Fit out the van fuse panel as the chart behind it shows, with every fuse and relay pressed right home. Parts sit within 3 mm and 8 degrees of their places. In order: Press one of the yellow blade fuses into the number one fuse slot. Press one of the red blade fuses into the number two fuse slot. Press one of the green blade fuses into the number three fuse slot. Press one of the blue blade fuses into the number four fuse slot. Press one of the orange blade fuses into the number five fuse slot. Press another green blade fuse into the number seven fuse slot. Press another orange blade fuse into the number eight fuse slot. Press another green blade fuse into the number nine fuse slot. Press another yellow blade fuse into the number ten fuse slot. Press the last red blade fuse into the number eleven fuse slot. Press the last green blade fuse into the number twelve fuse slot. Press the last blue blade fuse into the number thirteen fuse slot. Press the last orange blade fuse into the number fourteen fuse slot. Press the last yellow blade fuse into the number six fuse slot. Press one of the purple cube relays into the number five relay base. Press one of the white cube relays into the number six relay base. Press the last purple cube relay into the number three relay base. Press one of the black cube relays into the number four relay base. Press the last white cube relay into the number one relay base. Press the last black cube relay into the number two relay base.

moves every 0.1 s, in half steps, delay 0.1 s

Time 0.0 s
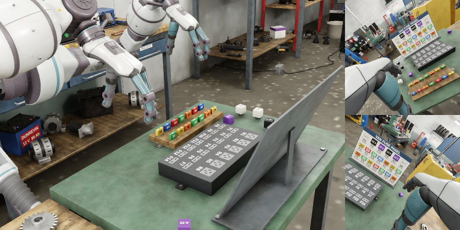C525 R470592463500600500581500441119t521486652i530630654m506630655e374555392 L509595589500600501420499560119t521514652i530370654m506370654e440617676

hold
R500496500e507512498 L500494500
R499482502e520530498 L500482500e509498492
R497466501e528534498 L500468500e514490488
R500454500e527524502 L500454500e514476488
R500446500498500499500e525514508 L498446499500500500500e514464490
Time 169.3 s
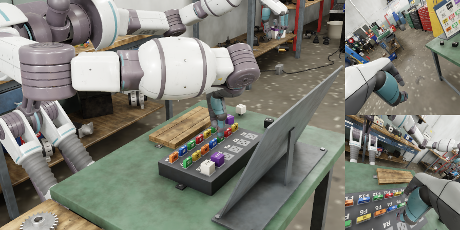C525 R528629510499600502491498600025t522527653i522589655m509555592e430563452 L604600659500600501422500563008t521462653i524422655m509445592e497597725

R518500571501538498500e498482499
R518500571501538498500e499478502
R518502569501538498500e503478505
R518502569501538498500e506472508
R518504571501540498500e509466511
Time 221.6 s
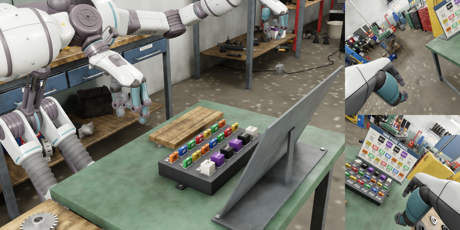C525 R465603480501600500577499437036t521520653i521597654m509555592e348555431 L604599659500600500422500563008t521462653i524422655m509445592e497597725

R458488487
R472488489
R478494491
R483496493502500501500
R489498496
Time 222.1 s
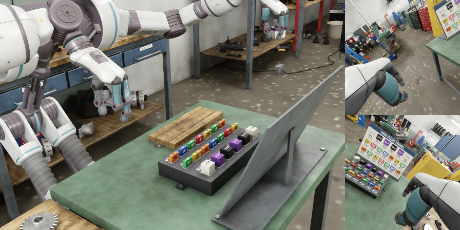C525 R457600477500600500578500437036t521520653i521597654m509555592e338556432 L604599659500600500422500563008t521462653i524422655m509445592e498597725

hold
R500500500
hold
hold
hold
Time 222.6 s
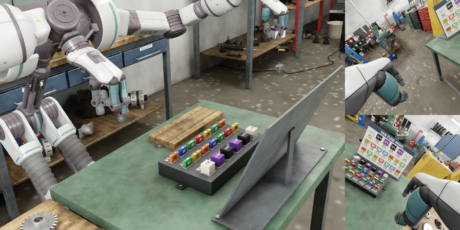C525 R456600477500600500578500437036t521520653i521597654m509555592e337556432 L605600659500600501422500563008t521462653i524422655m509445592e498597725

hold
hold
hold
hold
hold
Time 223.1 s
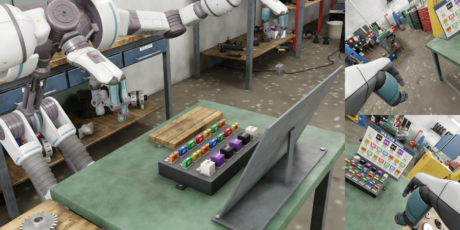C525 R456600477500600500578500437036t521520653i521597654m509555592e337556432 L605600659500600501422500563008t521462653i524422655m509445592e498597725

hold
hold
hold
hold
hold
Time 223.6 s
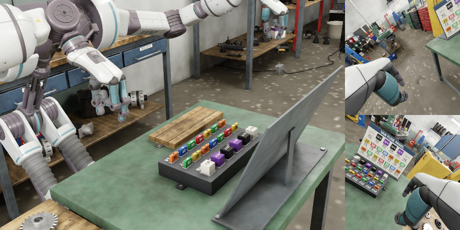C525 R456600477500600500578500437036t521520653i521597654m509555592e337556432 L604600659500600501422500563008t521462653i524422655m509445592e498597725

done
